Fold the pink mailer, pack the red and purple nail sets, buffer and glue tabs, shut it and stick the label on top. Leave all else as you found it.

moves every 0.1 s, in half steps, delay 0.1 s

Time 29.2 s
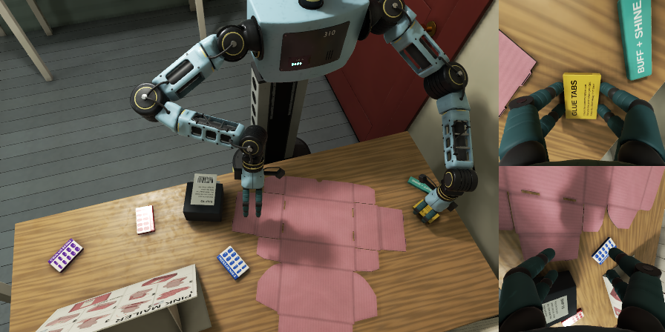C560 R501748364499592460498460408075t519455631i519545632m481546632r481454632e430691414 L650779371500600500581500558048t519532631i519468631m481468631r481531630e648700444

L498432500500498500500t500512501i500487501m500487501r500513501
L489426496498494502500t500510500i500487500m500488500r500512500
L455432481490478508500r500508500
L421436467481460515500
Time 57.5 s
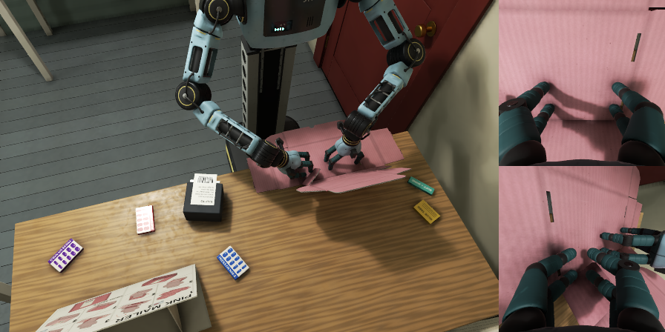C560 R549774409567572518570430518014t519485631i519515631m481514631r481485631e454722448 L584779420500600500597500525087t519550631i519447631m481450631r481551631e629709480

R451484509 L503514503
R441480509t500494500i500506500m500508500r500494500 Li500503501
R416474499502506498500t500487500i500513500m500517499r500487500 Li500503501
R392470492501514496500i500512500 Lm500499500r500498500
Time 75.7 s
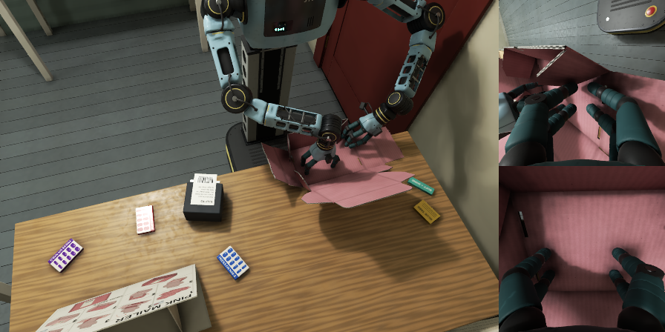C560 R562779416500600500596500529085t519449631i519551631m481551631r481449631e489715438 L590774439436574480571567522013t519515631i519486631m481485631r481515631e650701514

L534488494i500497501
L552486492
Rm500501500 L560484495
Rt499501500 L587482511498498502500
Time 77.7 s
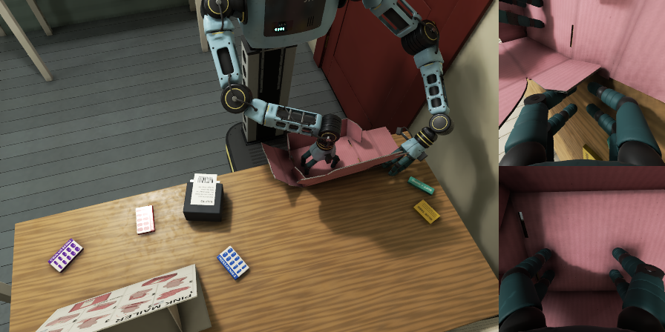C560 R562779416500600500596500529086t518449631i519551631m481551631r481449631e489715438 L624775410440572465562570536014t519515631i519485631m481485631r481515631e643706498

Rt501501500 L462502566500516500500
L449500557500518500500
Ri500499500 L441498546500520500500
L432494536500522500500
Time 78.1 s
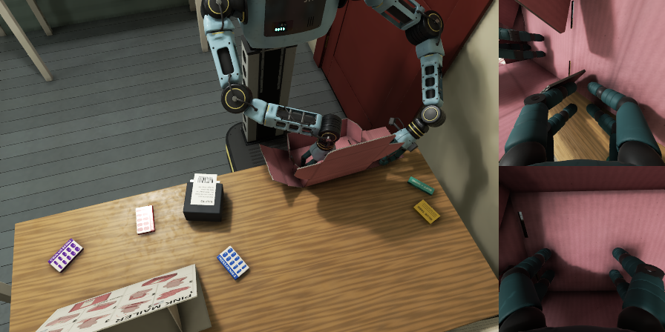C560 R562779416500600500596500529086t519449631i519551631m481551631r481449631e489715438 L617775421437572470565570530014t519515631i519485631m481485631r481515631e647703506

L427492523500524502500i500499501
Rr500501500 L425490511500518502500
L426492498500512502500
L430496481500506500500
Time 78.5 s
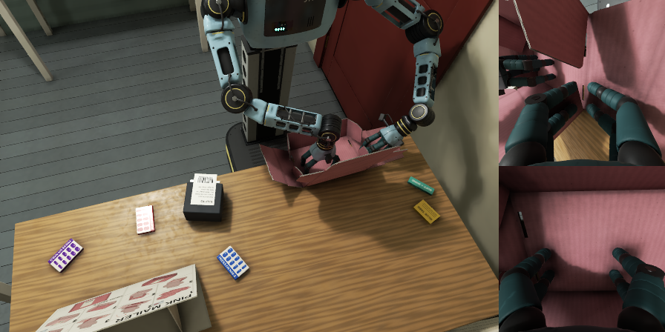C560 R562779416500600500596500529086t519449631i519551631m481551631r481449631e489715438 L605774425434572478568570523014t519515631i519485631m481486631r481515631e647703507

L439500467m500498501
L458502470m500497501
L480500484
L506494507i500500499m500497501
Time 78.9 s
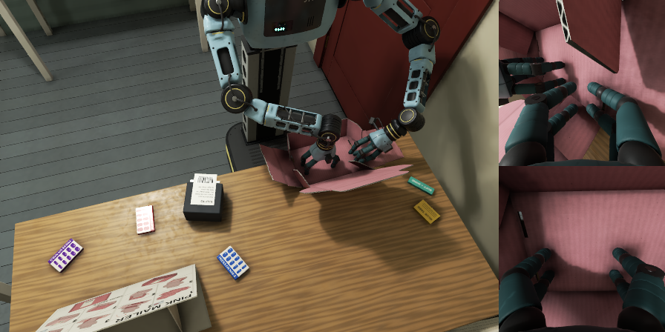C560 R562779416500600500596500529086t519449631i519551631m481551631r481449631e489715438 L596774421433572479568570521014t519515631i519485632m481486631r481515631e645706503

L524488525m500497501
Rt500502501m500499500 L537482535
L544480541t500506500i500494500m500492500r500506500
L561478562t500510500i500490500m500487500r500510500
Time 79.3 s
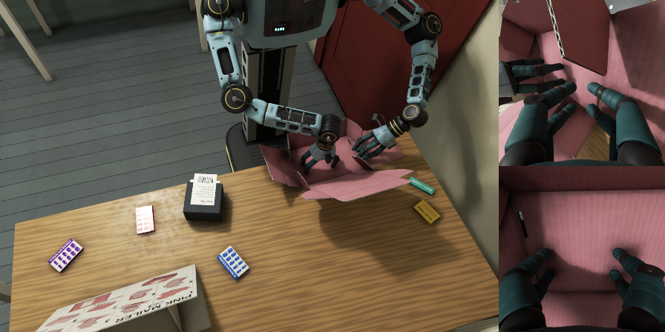C560 R562779416500600500596500529086t519449631i519551631m481551631r481449631e489715438 L600772425434572479568570521014t519515631i519485631m481484631r481515631e647704506

Ri500498501 L578474583m500489500e534444570
Rr500502500 L590478601500502502500m500495500e532434579
L596484607499502504500e525432576
L597494613498500509500m500502500
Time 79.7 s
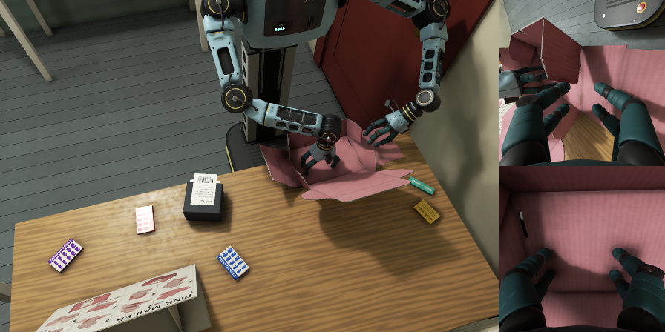C560 R562779416500600500596500529086t519449631i519551631m481551631r481450631e489715438 L614768439433571479568570521033t519525631i519476631m481473631r481524631e652695517

L595504614498500511500
Rt499502500 L592524606
L586544589499502506500
L558568559499502504500
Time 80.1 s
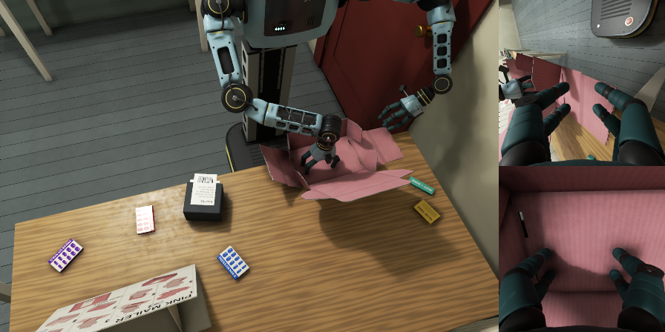C560 R562779416500600500596500529086t519449631i519551631m481551631r481450631e489715438 L630770458430568478565573521034t519525631i519475631m481475631r481525631e655685528

Rr500500501 L525580527
L482562502
Ri500497500 L452532486
L432502480
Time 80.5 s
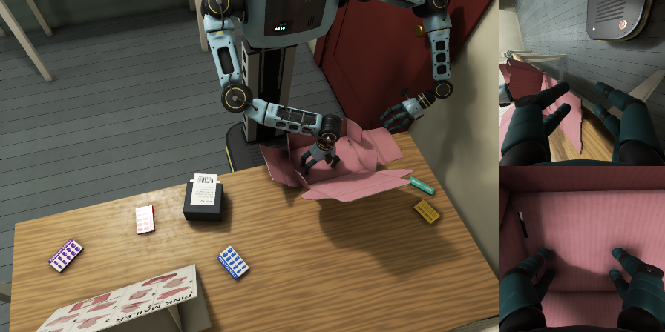C560 R562779416500600500596500529085t518450631i519551631m481550631r481450631e489715438 L634781463428566478563575519034t519525631i519475631m481475631r481525631e653692527

Rt500502500 L428484479
L445460484
L467438489
Rt501501501 L481416490
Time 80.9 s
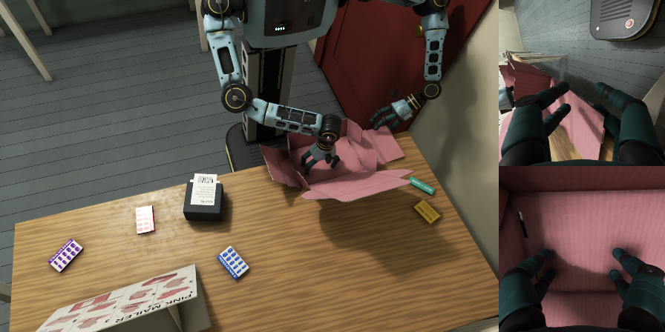C560 R562779416500600500596500529085t518450631i519551631m481550631r481450631e489715438 L623778459429567478564574520034t519525631i519475631m481475631r481525631e653691527

Rr500500501 L482404484
L470402478500500500500
L461410474
Ri500498501r500500499 L467438481r500498499
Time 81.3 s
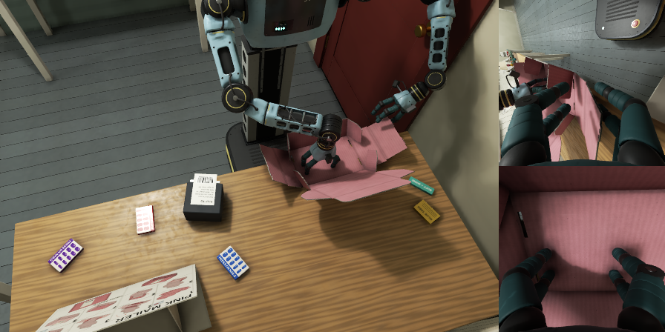C560 R562779416500600500596500529085t518450631i519550631m481550631r481449632e489715438 L620762457430567478564574520034t519525631i519475631m481475631r481527632e655681530

Rt501501500m500500501 L481468490
Lr500497499
Rm500500501 L498496500500500500500
R494514501t501500500 L498498500r500496499
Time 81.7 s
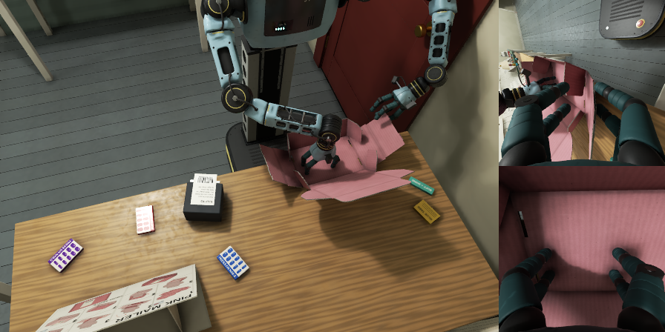C560 R562779416500600500596500529085t519450631i519551631m481550631r481450631e489715438 L616757455429567478564574520034t519525631i519475631m481475631r481527631e655678531

hold
hold
Rm500501500 L475474489
L452450478r500496499
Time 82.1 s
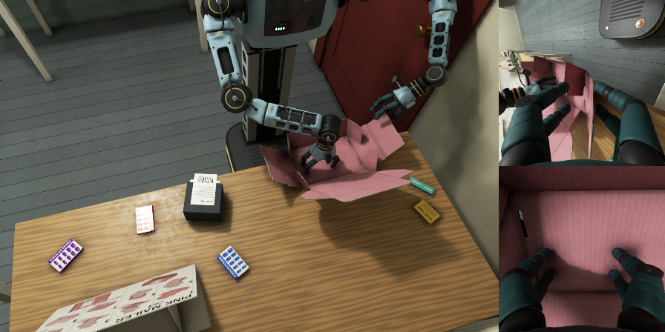C560 R562779415500600500596500529085t519450631i519551631m481550631r481450631e489715438 L616756455430567478564574520034t519525631i519475631m481475631r481526631e655678531

L429436469
L418440465r500496500
Rt500499500 L408454465
L402470465
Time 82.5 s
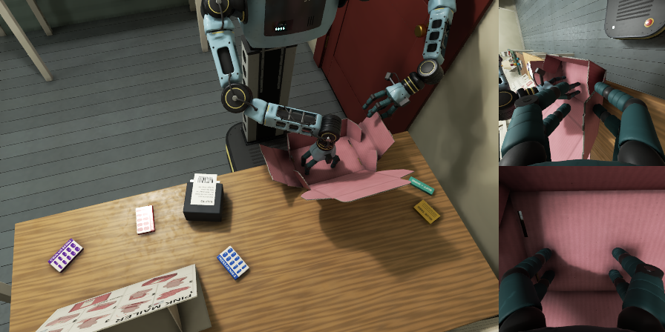C560 R562779415500600500596500529085t519450631i519551631m481550631r481450631e489715438 L605747450430568478565574520034t519525631i519475631m481475631r481525631e655677531

L398484468499500504500e498546464
L398498468497500507500
Rt500499501m500501499 L405520470497500507500
Rm500502499 L414538474497500507500r500499500
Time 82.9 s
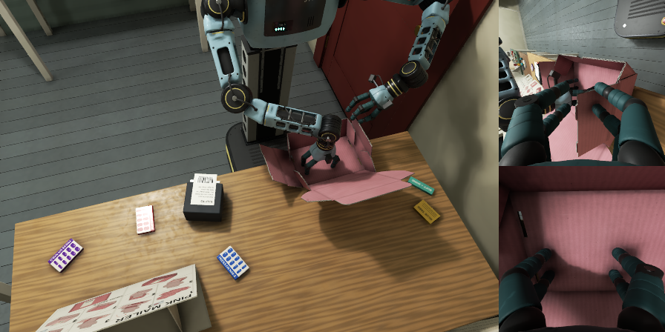C560 R562779416500600500596500529085t519450631i519550631m481550631r481449631e489715438 L588745444428566478563575520034t519525631i519475631m481475631r481524631e655685525

Ri500498500r500500501 L441534483
Rm500501500 L472516492
Rm500499500 L519486502501500496500
L561464509504500489500r500501500
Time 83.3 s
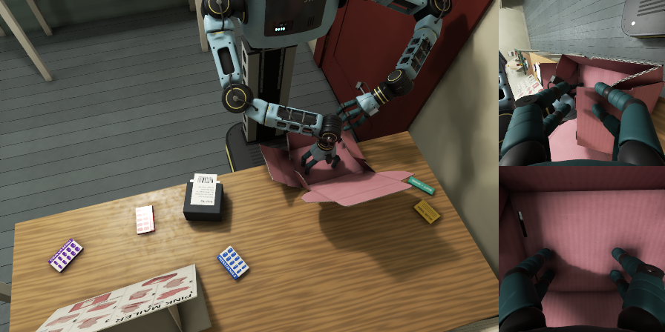C560 R562779416500600500596500529085t518449631i519550631m481552631r481449631e489715438 L580749441427564477561577519034t519525631i519475631m481475631r481523631e653693519

L592460510505500485500
L609468510506502482500r500503500
L616484507507502478500
L615492503508500474500
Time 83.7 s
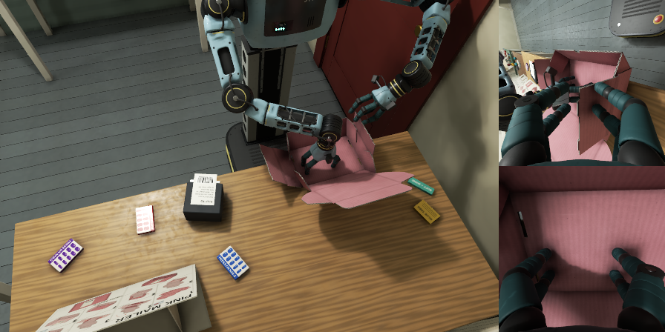C560 R562779416500600500596500529085t518450632i519550631m481551631r481450631e489715438 L595743443433571479568570521034t519525631i519475631m481475631r481524631e655685524

Ri500499501r500500499 L603470495508500474500
R494510499t501499500 L581448488510500471500
R494492499 L533450472512502462500
R493468497500498498500t500504499i500493500m500493500r500506500 L485476460517502449500
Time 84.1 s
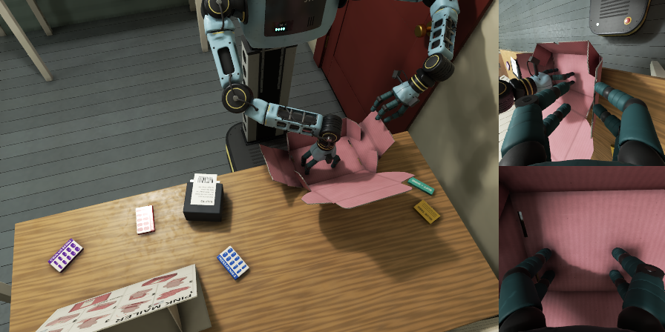C560 R562779416500600500596500529085t519450632i519550631m481551631r481450631e489715438 L612738442445582483578558524034t519525631i519475631m481475631r481525631e656680526

R493446497t500510500i500488500m500486501r500513501 L455508455519500440500e483562389
R492432500t499511500r500514501 L447532457518498434500e472562375
R490430502t500512500i500489500m500487500r500512500 L452562468518498432500
R488430503t500511500i500488500m500488500r500512500 L461582480516500437500
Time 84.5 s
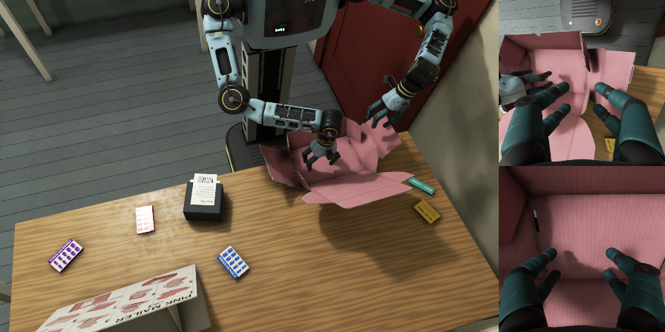C560 R561770415501600500596499530066t519459631i519541631m481539631r481461631e487713436 L607741435475597494592526529034t519525631i519475631m481475631r481525631e654689511

R490428500t500511500i500488500m500488500r500512500 L474566492510500455500
R487430499t500508500i500492500m500497500r500507500 L485536497504500474500
R481438498t500514497i500479495m500479495r500521495
R470450496t500505500i500495500m500496500r500504500
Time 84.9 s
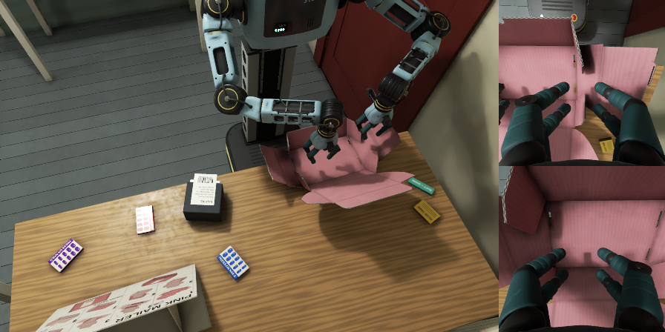C560 R559758415501600500596499530042t519471631i519529631m481529631r481472631e485710434 L603751433499600500595501530034t519525631i519475631m481475631r481525631e647696497

R455468490t500511497i500484495m500483495r500516495
R441482485t500498501i500505501m500505501r500494501e450490489
R432490482i500505501m500505501
R430492481r500492502
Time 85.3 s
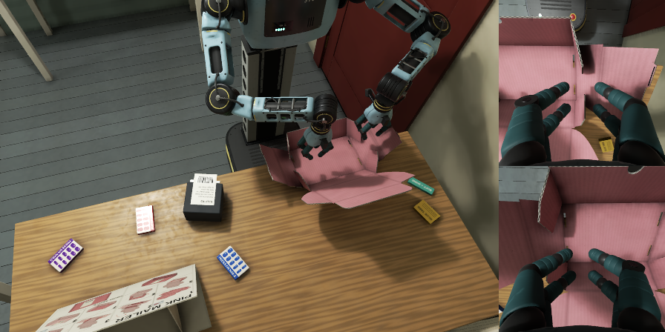C560 R552753413501600500596499530024t519479630i519519629m481519629r481482629e479709432 L603751433499600500595501530034t519525631i519475631m481475631r481525631e647697496

R431492483
R435494484
R455496490
R474498496
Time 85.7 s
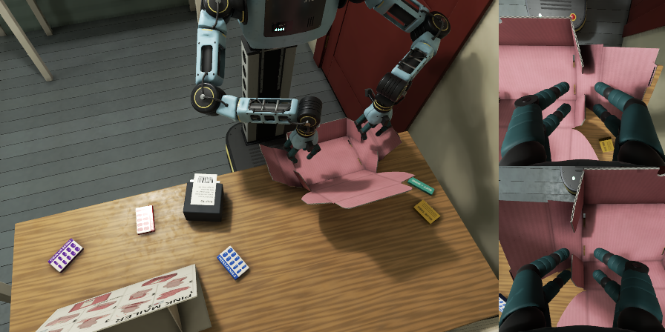C560 R540752410501600500596499530033t519475631i519525631m481525631r481476631e468708431 L603751433500600500595501530034t519525631i519475631m481475631r481525631e647697496

R491498498
hold
hold
hold
